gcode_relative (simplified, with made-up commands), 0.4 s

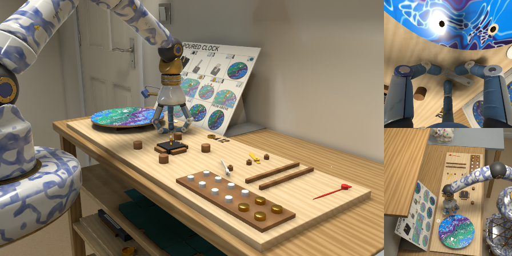R 567 137 17, -1 0 -100, 100 0 -1, 29, tips 0 -22 132, 19 11 132, -19 11 132. Base. Camera -53 -805 355, 57 77 -28, 80 -60 -1

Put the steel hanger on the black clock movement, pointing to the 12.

G91 G1 X-0.3 Y0.3 Z-1.2 A0.0 B0.0 C0.0 S20.2
M100 (thumb) 0.0 3.9 0.9
M100 (index) -3.7 -2.6 0.8
M100 (middle) 3.7 -2.6 0.8
